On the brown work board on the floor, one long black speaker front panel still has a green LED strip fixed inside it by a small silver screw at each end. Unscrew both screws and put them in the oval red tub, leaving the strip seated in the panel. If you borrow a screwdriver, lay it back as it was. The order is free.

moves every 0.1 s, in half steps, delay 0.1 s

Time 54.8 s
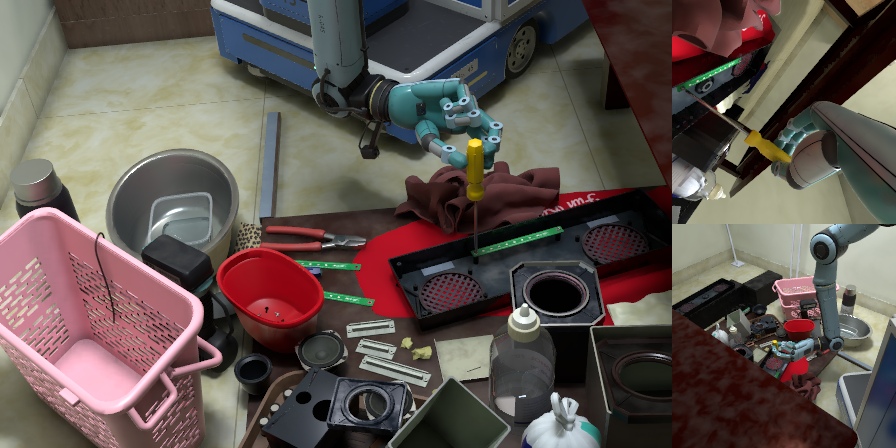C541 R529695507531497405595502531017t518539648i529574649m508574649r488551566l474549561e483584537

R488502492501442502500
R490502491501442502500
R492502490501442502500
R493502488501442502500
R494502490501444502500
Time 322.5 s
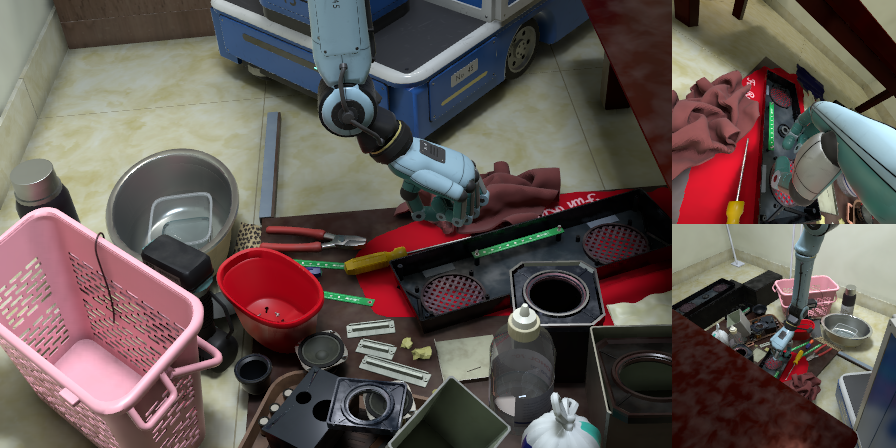C541 R521723506502600498600498493004t521540628i522572629m507552588r488548579l475546571e487561529

R527502497503470501500
R528504499503470503500
R530508498503470503500
R532518498501470502500
R528528499501476502500
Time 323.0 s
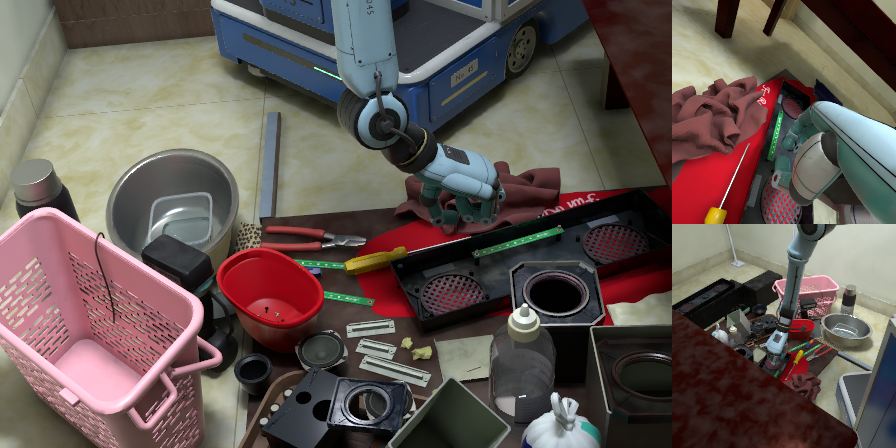C541 R528725506500600500598500520004t521540628i522572629m507552589r488548579l475546571e495565529

R520532500500484500500
R511532500
R502528499
R500526500
R500522500
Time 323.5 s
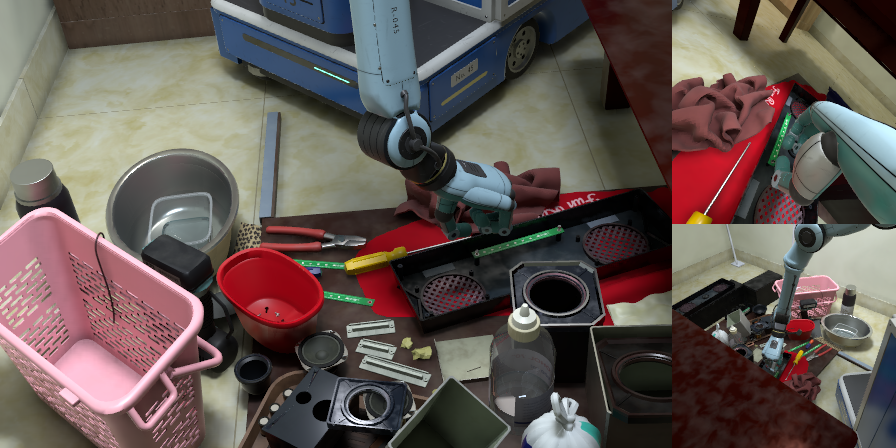C541 R531731506500600500596500529004t521540628i522572629m507552589r488548579l475546571e497571530

R501522502
R500518500
R499512498
R498508501
hold
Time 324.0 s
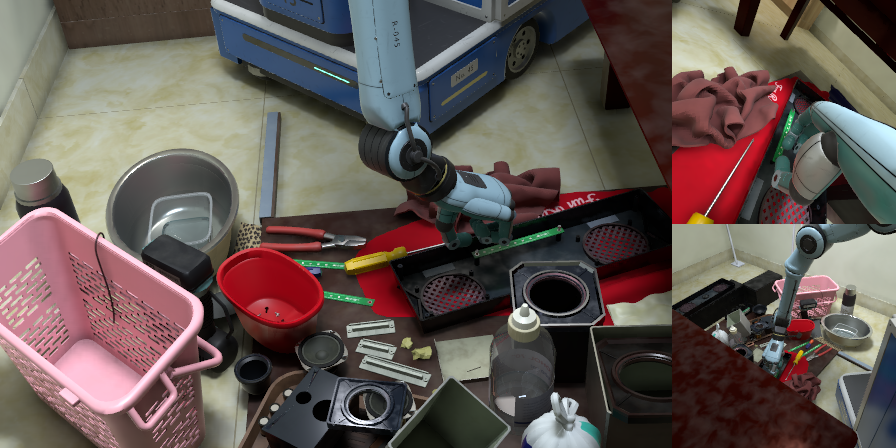C541 R531735506500600500596500529004t521540628i522572629m507552589r488548579l475546571e497576531

hold
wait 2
R502506495
R505512491
R506516493
R503514497
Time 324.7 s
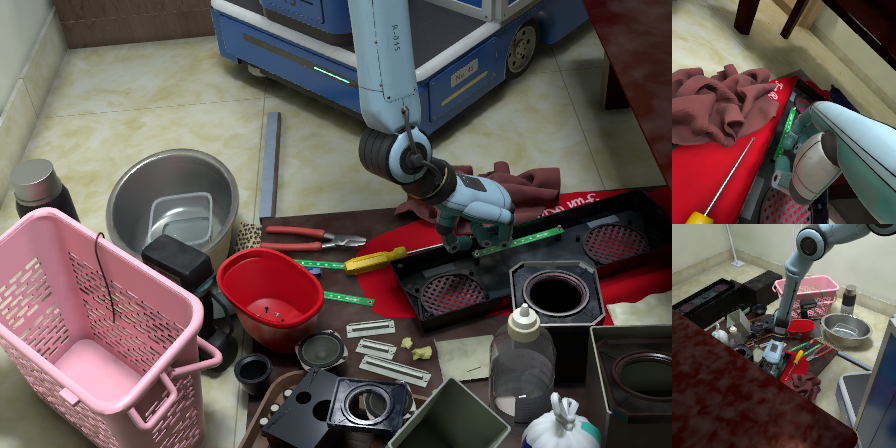C541 R531737505500600500596500528004t521540628i522572629m507552589r488548579l475546571e497578532

hold
hold
hold
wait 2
R500504500
R500510500
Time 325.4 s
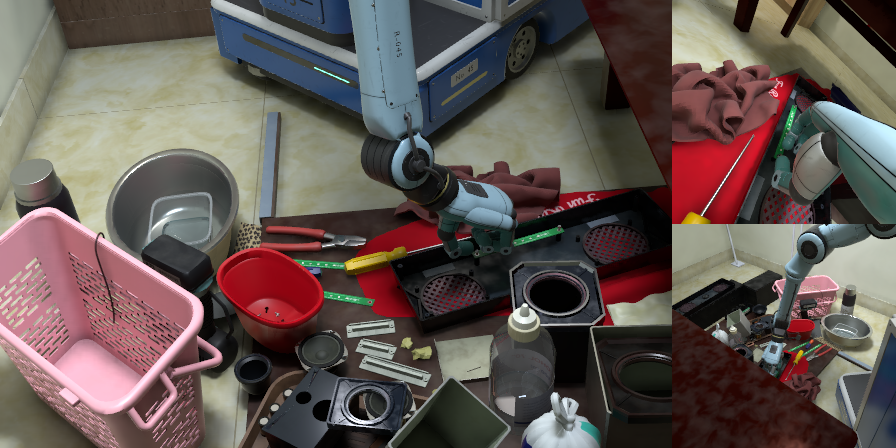C541 R531738505500600500596500529004t521540628i522572629m507552589r488548579l475546571e497580532

R500512500
R501510502
hold
hold
R499500498
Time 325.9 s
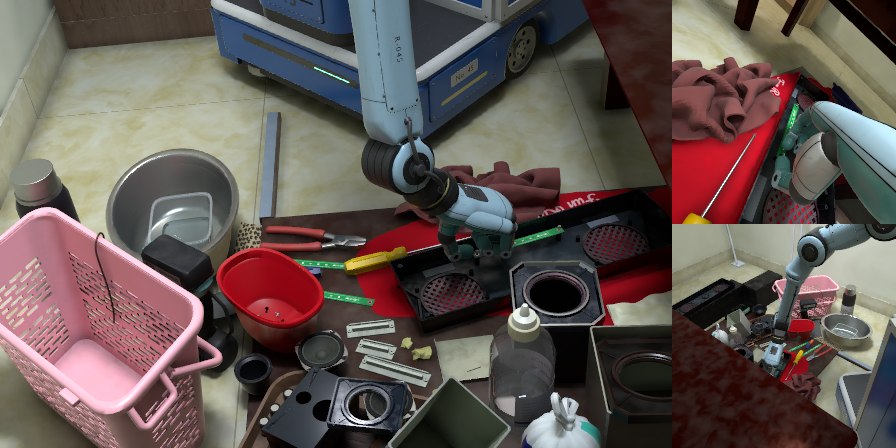C541 R531740505500600500596500529004t521540628i522572629m507552589r488548579l475546571e497583533

Rt500504500i500497500
Rt500505500i500496500
hold
Rt500503500i501496500
Rt500503500i501496500
Ri501496500
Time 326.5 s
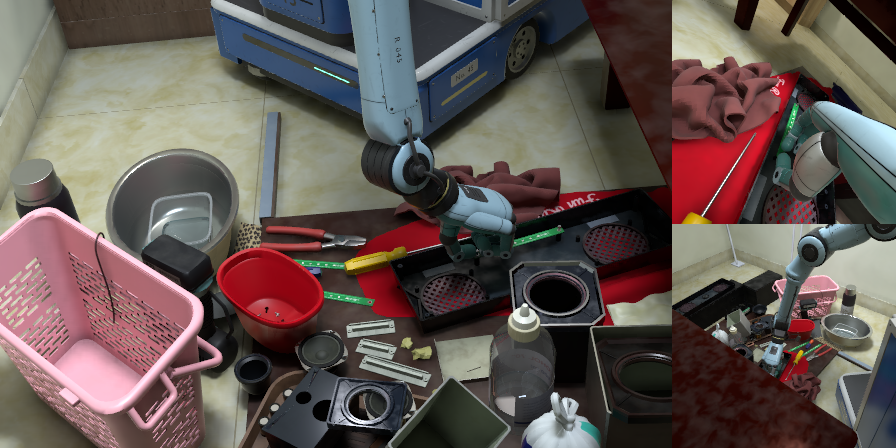C541 R531740505500600500596500529000t521545628i522568629m507552588r488548579l475546571e497583533

Rt500503500i500496500
Rt500499500i499500500
Rt500502499i500498499m500500498r500500498l500501498
Rt500503498i500497498m500500496r500500496l501500497
Rl501501497
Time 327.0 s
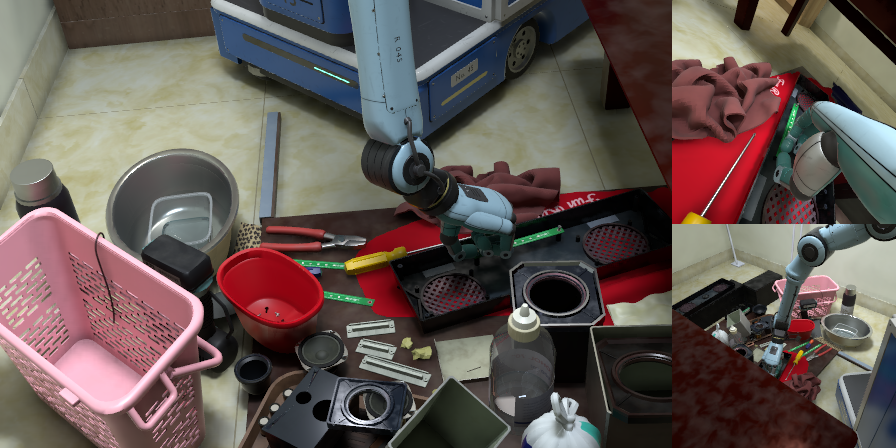C541 R531740505500600500596500529000t521546628i522565630m507552588r488548578l474546571e497583533

Rm500500496r500500496l501501497
Rm500500496r500500497l501501497
Rm500500496r500500497l500500497
Rm500500496r500500497l500500497
hold
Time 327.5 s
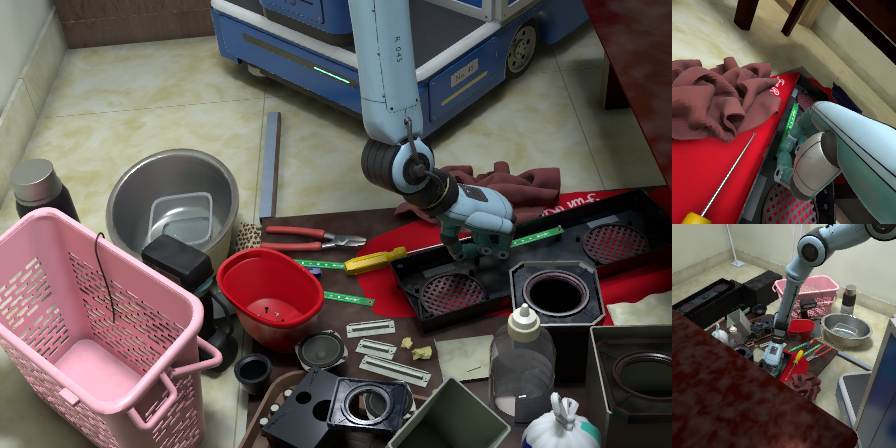C541 R531740505500600500596500529000t520547627i522564629m508552582r488548573l475548566e497582533

Rt501503499m500500497r500501497l500501498
hold
Rm500501498l500501499
Rr499502499l500501499
hold
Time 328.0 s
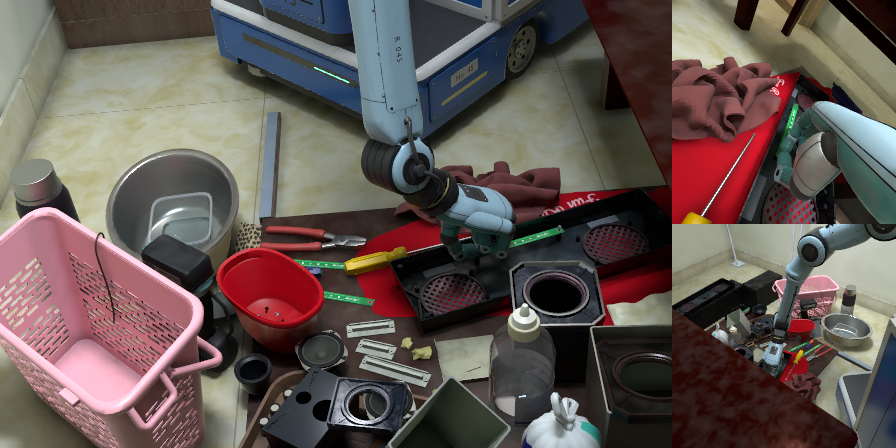C541 R531740505500600500596500529000t521547627i522564629m508552577r489548569l474549563e497583533

hold
R500496500
R500490500
R500484500
R500480500
R501476502
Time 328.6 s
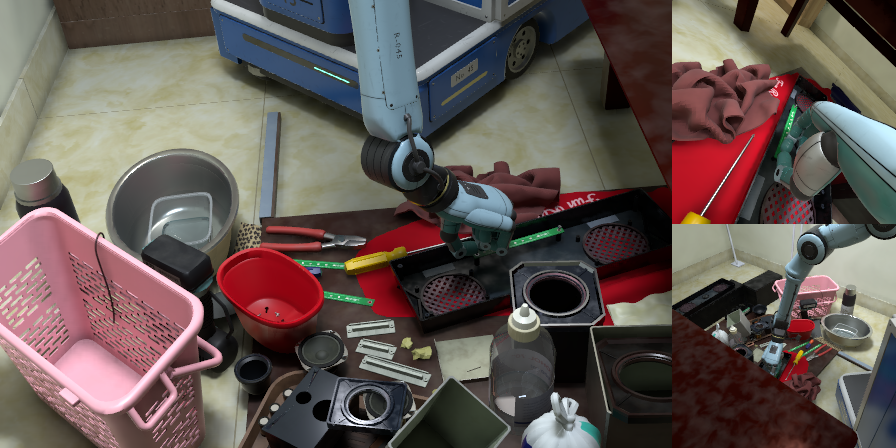C541 R531738505500600500596500529000t521547627i522564629m508553577r488550569l474549562e497581532

R500470500
R500464500
R500462500
R499470498
hold
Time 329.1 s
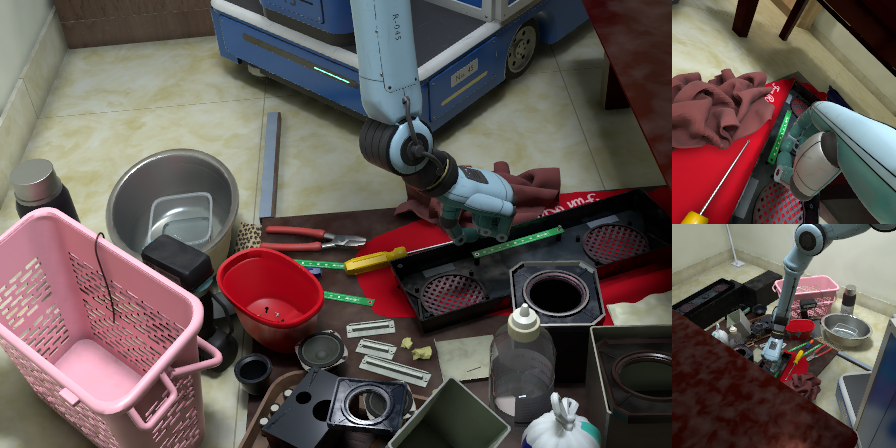C541 R531731505500600500596500529000t521547627i522564629m508553577r488550569l474549562e497573530

hold
hold
hold
R468486492494514502500
R436474481489526505500
R413462474484534504500
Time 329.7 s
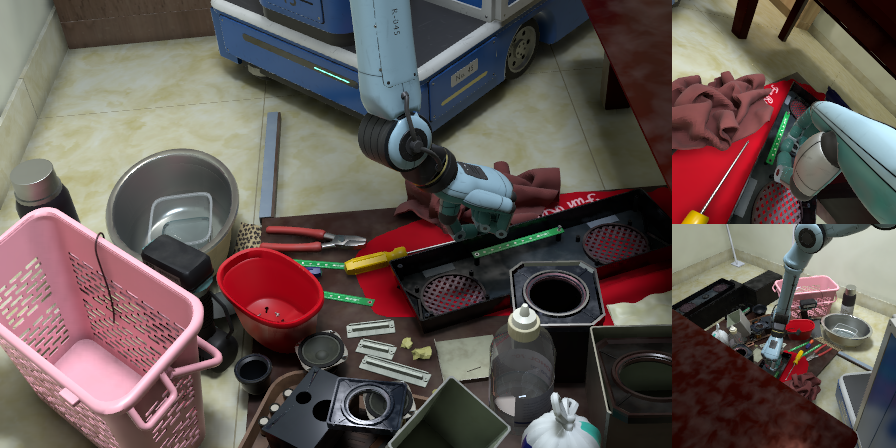C541 R530730505500600499596500527000t521547627i522565629m508553577r488550569l474549562e497571530

R407462474484536504500
R407462474484536504500
R404462473483538505500
R401462472483538505500
R399462471483540507500
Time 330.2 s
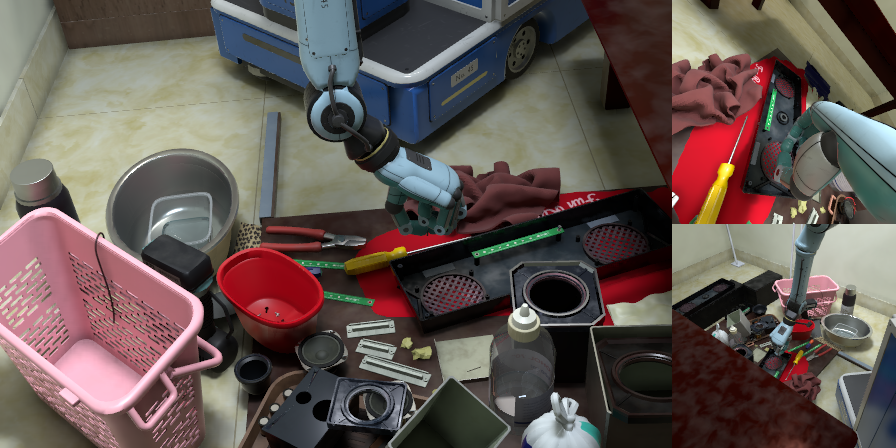C541 R510722498496599488600504499000t521547627i522565629m508553577r488550569l474549562e482558529

R404468473483540507500
R410476473483538507500
R416486477483538507500
R420492475482538508500
R425496477481538506500
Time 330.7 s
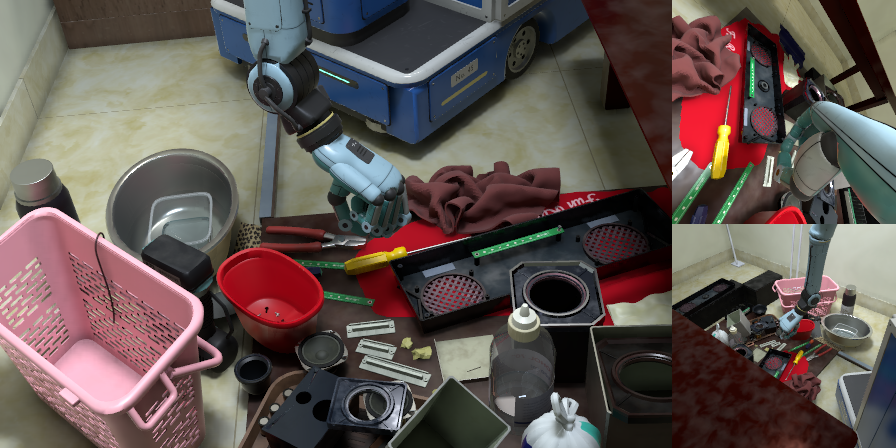C541 R489715491487597478595506469000t521547627i522565629m508553577r488550569l474549562e469551532

R425500477483536505500
R427500476483536505500
R427502476483536507500
R422510474482538508500
R414520471483536507500
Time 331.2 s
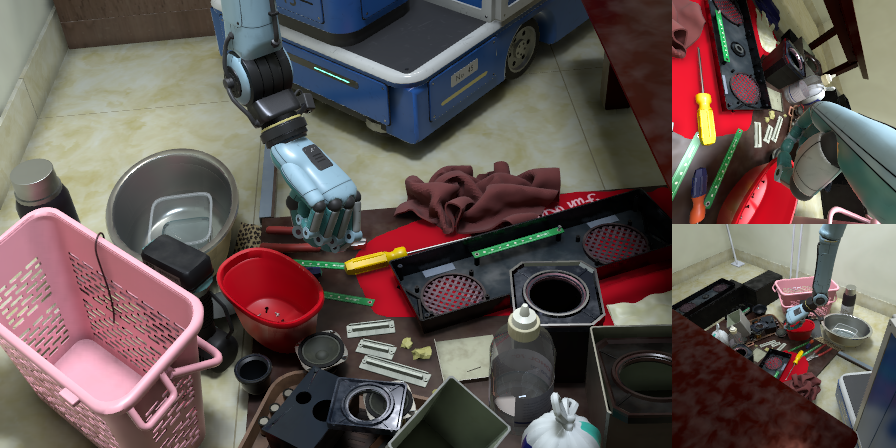C541 R472715486476593472582504443000t521548627i522565629m508553577r488550569l474549562e462552537

R410538471485528506500
R417550472491518504500
R442540481494510502500
R471522488496504502500
Ri501497498
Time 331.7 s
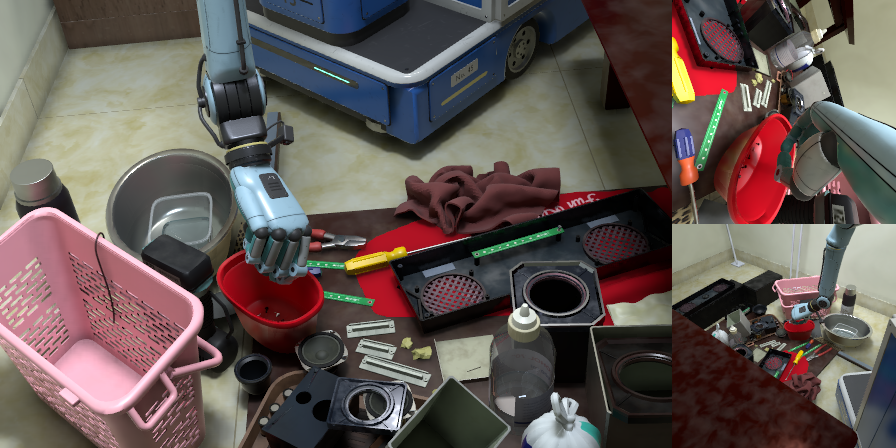C541 R453722480468590470569501428000t521548627i522565629m508553577r488550569l474549562e454563541

hold
R502500499
R502504499
R499526498
R498552494
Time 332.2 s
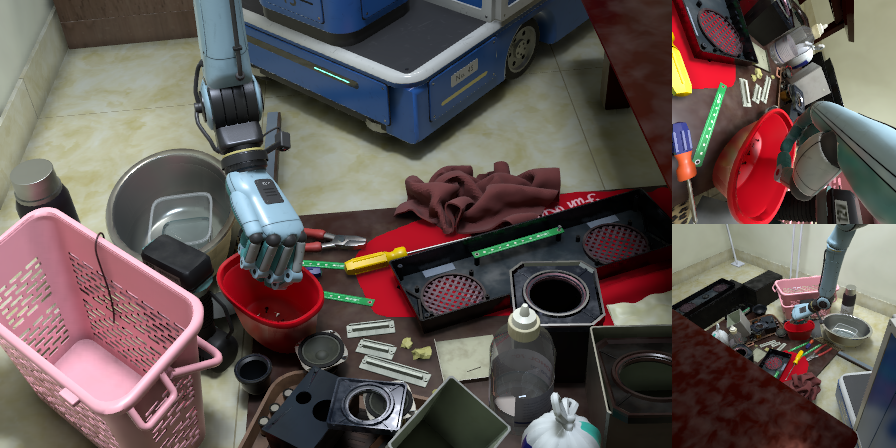C541 R453723479467589469569500428000t521547627i523564629m508553577r488550569l474549562e454564541

R496566495
R496564495
R496550495
R497540497
R498526496
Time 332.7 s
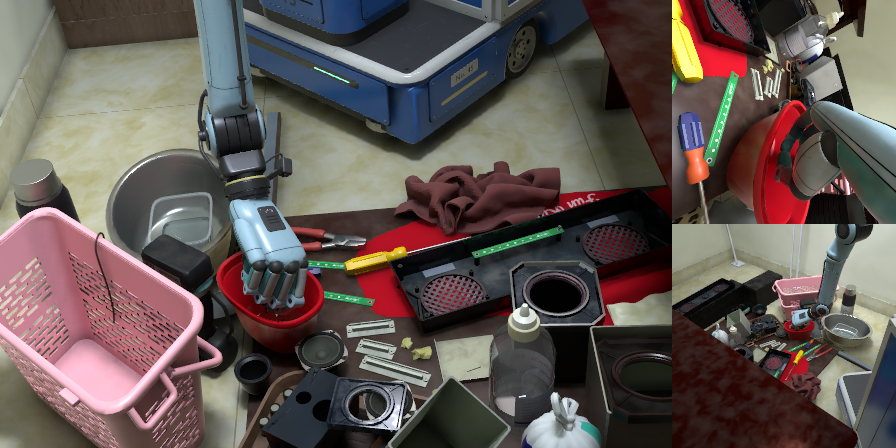C541 R452735478467589469569500428000t521547627i523564629m508553577r488550569l474549562e454577543

R499518498t500502499i500497499
R499510498t500501500i500499500
Rt500499500i500501500
hold
Rt500498500i500502500
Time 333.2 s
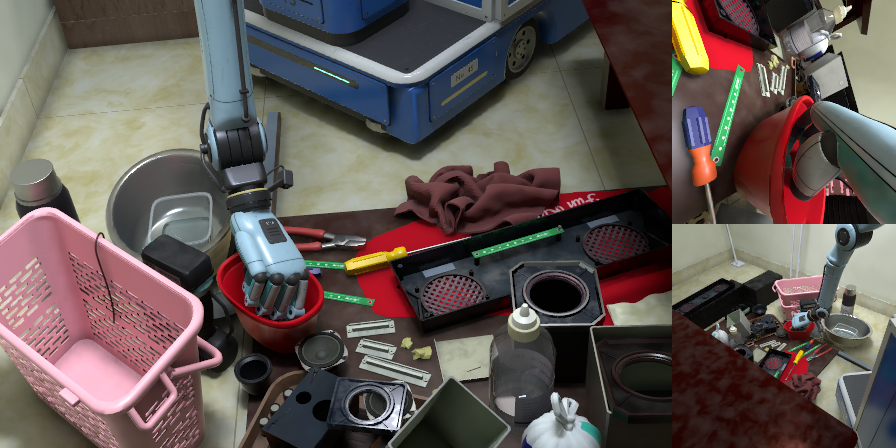C541 R451739478467589469569500428000t521547628i523565629m508553577r488550569l474549562e454582544

Rt500497500i500503500m500499503r500499502l500499502
Rt500494500i499506500m500499506r500500504l500498504
Rt500494500m500499508r500499505l500499504
Ri499504500m500500507r500500505l501498506
Rm500500503r500501504
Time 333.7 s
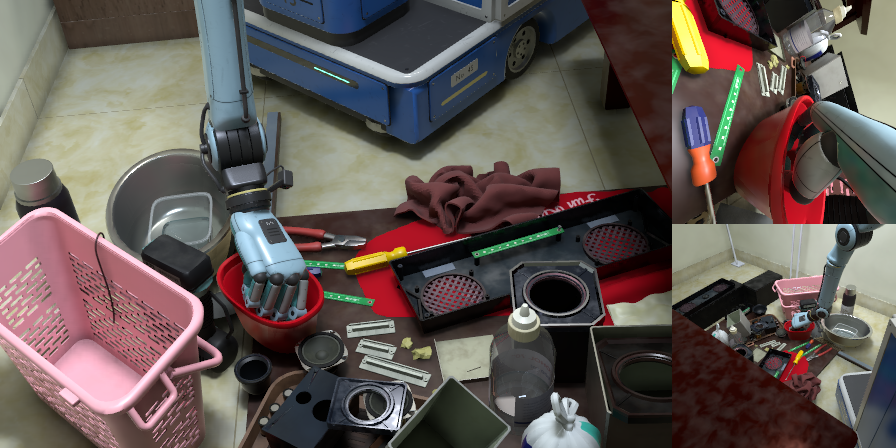C541 R451739478467589469569500428002t521542628i522570629m508552582r488549572l474548566e454582544

Rm500500503r500500502
Rr500500502l501500502
hold
Rm500500501r500499502
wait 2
R503460503
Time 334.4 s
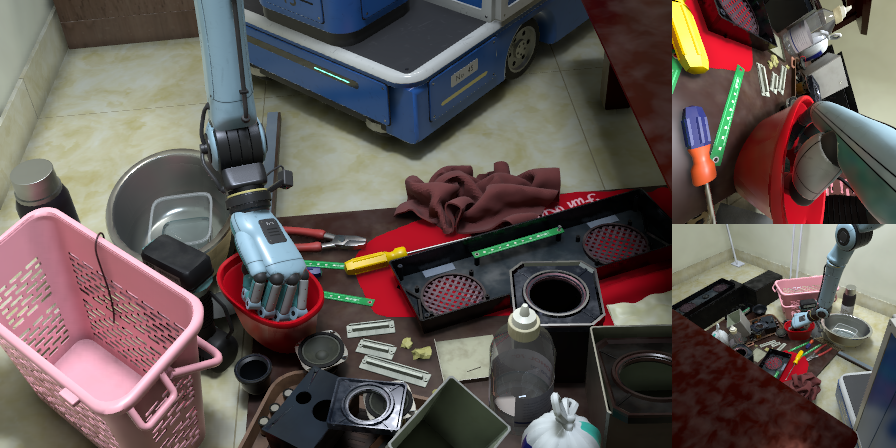C541 R451739478467589469569500428004t521539628i521572629m508551588r488548578l475546571e454582544

R508422508
R519390509500498500500
R534390518504494498500
R561408526508484499500
R586434533512476497500
